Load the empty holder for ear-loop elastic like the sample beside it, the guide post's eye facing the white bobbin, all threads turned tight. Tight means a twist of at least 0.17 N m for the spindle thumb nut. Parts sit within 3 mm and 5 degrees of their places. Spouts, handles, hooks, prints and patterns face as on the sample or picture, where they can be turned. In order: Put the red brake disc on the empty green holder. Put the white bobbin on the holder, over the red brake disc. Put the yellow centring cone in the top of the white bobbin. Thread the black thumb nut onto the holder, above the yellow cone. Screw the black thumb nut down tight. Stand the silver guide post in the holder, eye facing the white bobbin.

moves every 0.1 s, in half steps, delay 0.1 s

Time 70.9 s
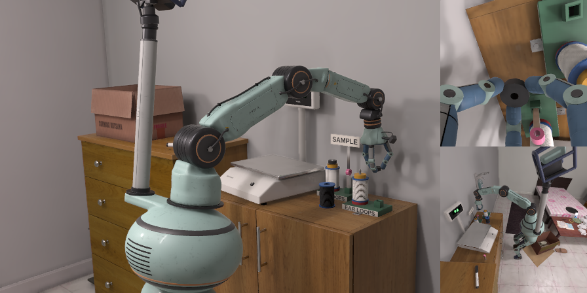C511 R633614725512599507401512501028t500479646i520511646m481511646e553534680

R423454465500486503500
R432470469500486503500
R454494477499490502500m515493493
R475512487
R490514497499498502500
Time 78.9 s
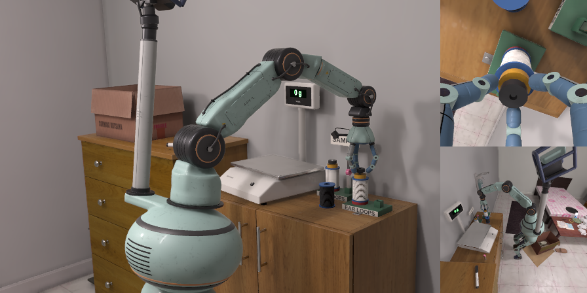C511 R617613712499600496576504564040t500472647i524514647m476514647e546520676

R498500499502384501500
R498500499502382501500
R500500500503386503500
R500500500503386503500
R500500500503384503500
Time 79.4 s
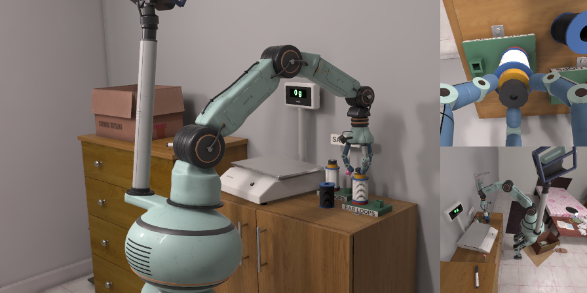C511 R617614712501600498478502598040t500472647i524514647m476514647e545518675

R500500500502384501500
R500500500502384501500
R500500500502382501500t500506500i495498500m505497500
R500500500500384503500
R500500500500392503500t500506500i495497500m505497500
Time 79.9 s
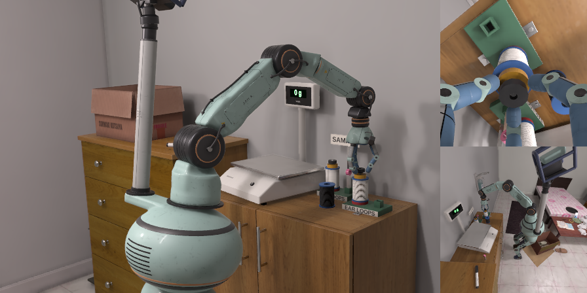C511 R617613712501600500403501525035t500475647i522513647m478513647e545517675

R500500500502434501500t500502500i495497500m505497500
R500500500500476500500t500501499i495497500m501500500
Rt500506498i495497498m505497498
Rt500512495i489493494m513493494
R500500500500508500500t500514494i487492492m516492492
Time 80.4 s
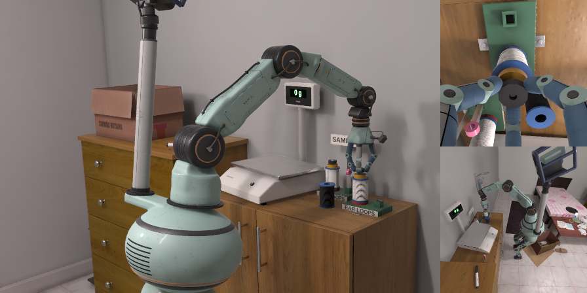C511 R617614712500600500401500485028t500478647i519511647m480511647e546518675

R500500500500548500500
R500500500500594500500t500512495m514491493
R500498500498616499500t500513495i486492493m514490493
R500498500498616499500t500514494i483491491m516489491
R500500500498618499500t500516493i482490490m518488490
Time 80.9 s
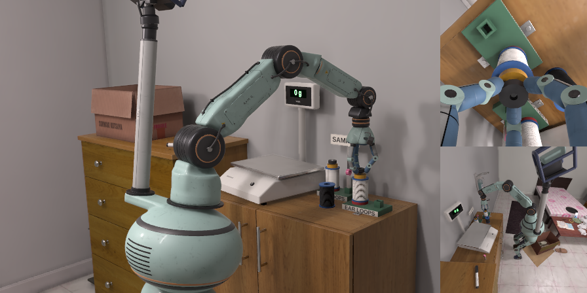C511 R617614712500600500420500560026t500479647i518510646m482511647e545518675

R500498500500620500500i481490490m519488489
R500498500500620500500
R500500500499620502500
R500498500499618502500
R500498500498618499500
